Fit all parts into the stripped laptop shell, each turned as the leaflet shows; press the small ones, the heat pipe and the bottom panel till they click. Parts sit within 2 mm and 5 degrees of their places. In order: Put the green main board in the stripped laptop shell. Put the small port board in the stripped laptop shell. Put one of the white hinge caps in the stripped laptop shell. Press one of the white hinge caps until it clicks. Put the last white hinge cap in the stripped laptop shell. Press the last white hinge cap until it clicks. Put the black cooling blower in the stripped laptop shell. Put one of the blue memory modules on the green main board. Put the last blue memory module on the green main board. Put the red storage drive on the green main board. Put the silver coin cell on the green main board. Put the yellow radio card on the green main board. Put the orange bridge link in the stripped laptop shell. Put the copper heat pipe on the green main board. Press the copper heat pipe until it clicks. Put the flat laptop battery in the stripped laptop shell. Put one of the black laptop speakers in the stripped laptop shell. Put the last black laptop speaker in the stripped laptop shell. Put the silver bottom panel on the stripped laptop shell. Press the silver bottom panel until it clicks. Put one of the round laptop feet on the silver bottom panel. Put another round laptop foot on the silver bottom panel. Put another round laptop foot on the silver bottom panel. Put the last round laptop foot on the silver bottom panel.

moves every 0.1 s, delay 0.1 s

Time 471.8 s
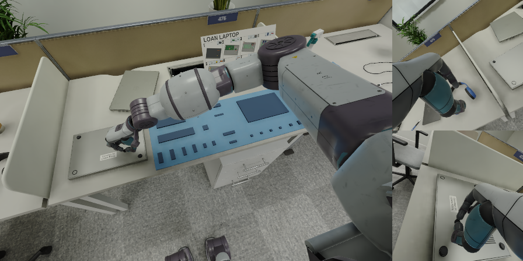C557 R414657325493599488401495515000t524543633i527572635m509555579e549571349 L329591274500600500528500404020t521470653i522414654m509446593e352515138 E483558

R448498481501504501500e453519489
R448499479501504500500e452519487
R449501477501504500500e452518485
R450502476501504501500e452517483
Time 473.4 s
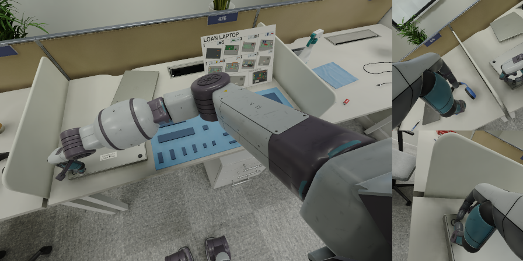C557 R370662306491599490404494527000t524543633i527572635m509555579e510586335 L329591274500600500528500404020t521470653i522414654m509446593e352515138 E483558

R498503498e500509495
R499503499e502514493
R500503500e503514494
Re502508496
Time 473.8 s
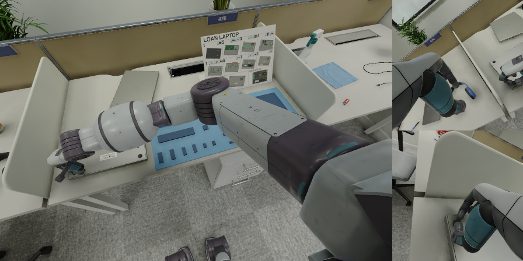C557 R370663305491599489404494527000t524543633i527572635m509555579e510590333 L329591274500600500528500404020t521470653i522414654m509446593e352515138 E483558

R500502500
R500502500
hold
R500503500
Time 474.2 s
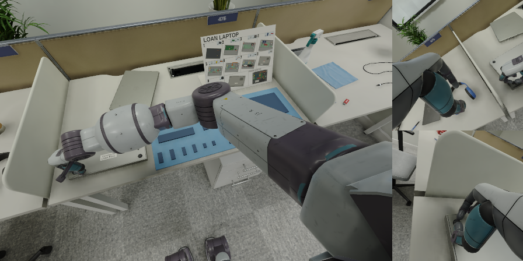C557 R370664305491599490404494527000t525543633i527572635m509555579e510591332 L329592274500600500528500404020t521470653i522414654m509446593e352515138 E483558

hold
R500500500
hold
hold
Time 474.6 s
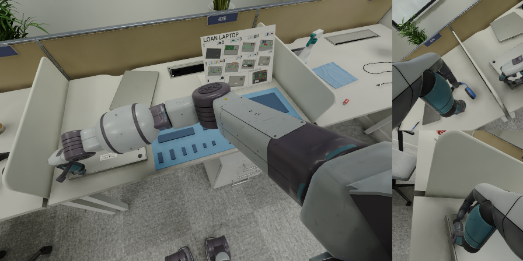C557 R370664305491599490404494527000t524543633i527572635m509555579e510591332 L329592274500600500528500404020t521470653i522414654m509446593e352515138 E483558

hold
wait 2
Rt500505498m500501500
R500503500t501508497i501494497
R500506500i501493497
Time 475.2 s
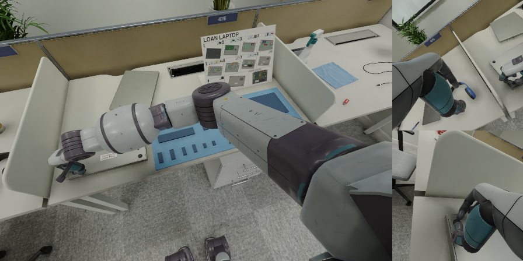C557 R370664305491599490404494527000t524543633i527572635m509556579e510591332 L329591274500600500528500404020t521470653i522414654m509446593e352515138 E483558

R500508500
R500509500
R500509500
R500509501
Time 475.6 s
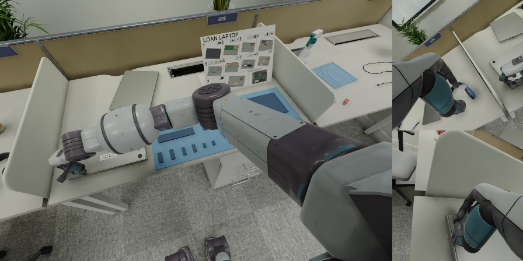C557 R369664305490599490404493526000t524543632i527572635m509556579e510592332 L328591274499600500528500404020t521470653i522414654m509446593e352515138 E483558

R500510501
hold
R500511501
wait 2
R499501501t501505499i501496499
R500501501t500501500i500499500
Rt500499500i500500499
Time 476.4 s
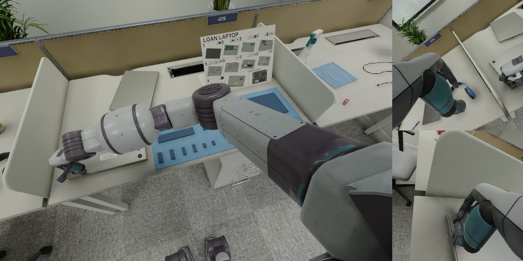C557 R370664305491599490404494526000t524543633i527572635m509556579e511592332 L329591274500600500528500404020t521470653i522414654m509446593e352515138 E483558

R500500500i500501500
R501493501500501500500t500498500i500502500
R504484502500503500500i500503500m500500501
R517479506501507499500t500494500i499507500m500499506
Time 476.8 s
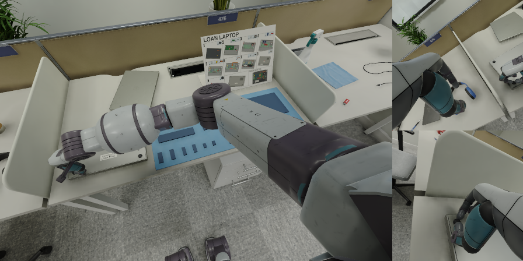C557 R370662305491599490404494527003t524542632i527573635m509556579e512591332 L329591274500600500528500404020t521470653i522414654m509446593e352515138 E483558

R531479510501511498500t500490502i498509500m500498509e527497511
R543482513501514498500t500493501m500498509e536499512
R549483515502516498500i499504500m500500507e541501511
R553487516502516498500m500500505e543503509
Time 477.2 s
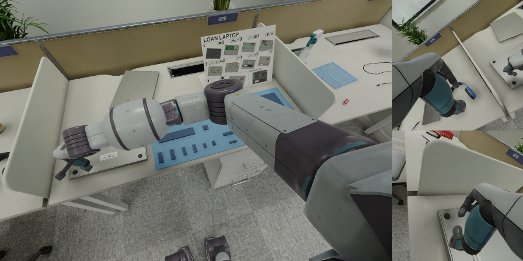C557 R384654310491599493410495543014t524533633i526582635m509554589e526592337 L329592274500600500528500404020t521470653i522414654m509446593e352515138 E483558

R553488517501516498500e543502508
R554489517501517497500e541501506
R554489517501517497500e539499505
R553489517501517497500e538498503
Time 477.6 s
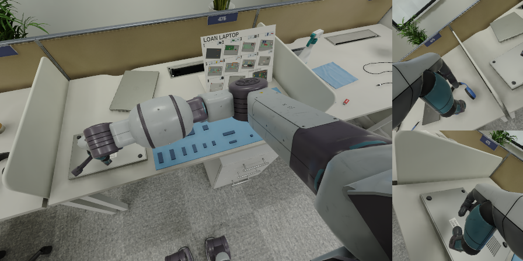C557 R406648317491600497423495564015t524533633i526583635m509554592e545592339 L329591274500600500528500404020t521470653i522414654m509446593e352515138 E483558

R553490516501516496500e537497502
R554489517500516496500e536496501
R554489517500517496500e537496501
R554489517500517496500e536495500
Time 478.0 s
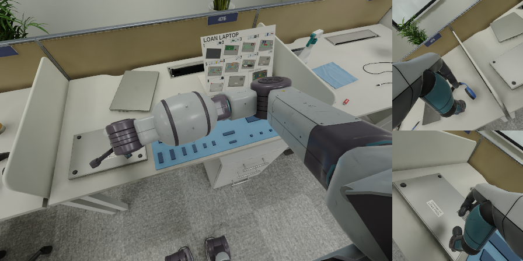C557 R429643325494600499440497580015t524533633i526583635m509554592e562591340 L329592274500600500528500404020t521470653i522414654m509446593e352515138 E483558

R553489517501517496500e535493499
R551489517500516497500e534493497
R548491515500515497500e532493497
R540493513500513497500e525494497
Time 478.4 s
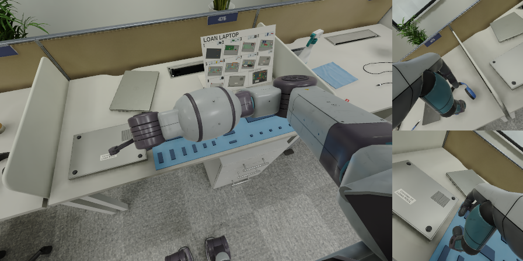C557 R451638331496600500461498592015t524533633i526583635m509554592e577588339 L329591274500600500528500404020t521470653i522414654m509446593e352515138 E483558

R530494510500510497500
R516497505
hold
hold
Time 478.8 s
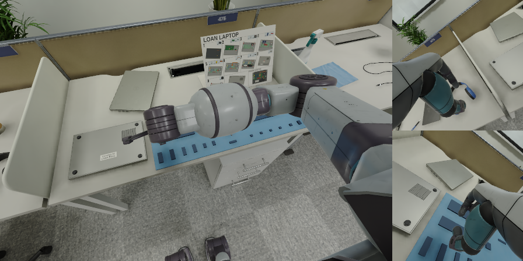C557 R462636335499600501472499596015t524533633i526583635m509554592e582587338 L329591274500600500528500404020t521470653i522414654m509446593e352515138 E483558

hold
hold
R501500500
hold
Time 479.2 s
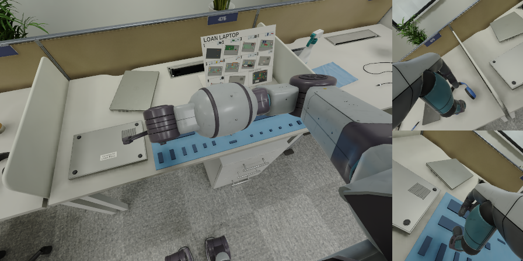C557 R462636335499600501471499596015t524533633i526583635m509554592e582587338 L329592274500600500528500404020t521470653i522414654m509446593e352515138 E483558

hold
hold
hold
hold
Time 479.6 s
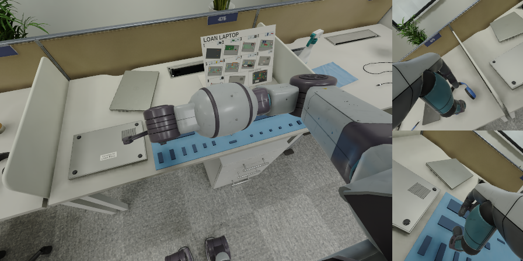C557 R462636335499600501471499596015t524533633i526583635m509554592e582587338 L329592274500600500528500404020t521470653i522414654m509446593e352515138 E483558

hold
hold
hold
hold
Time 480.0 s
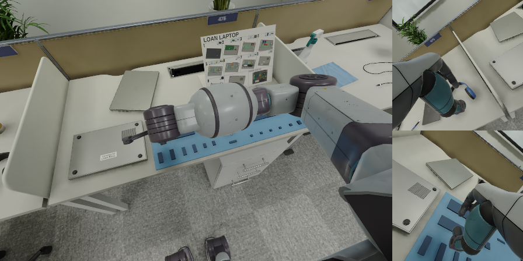C557 R462636335499600501471499596015t524533633i526583635m509554592e582587338 L329591274500600500528500404020t521470653i522414654m509446593e352515138 E483558

done
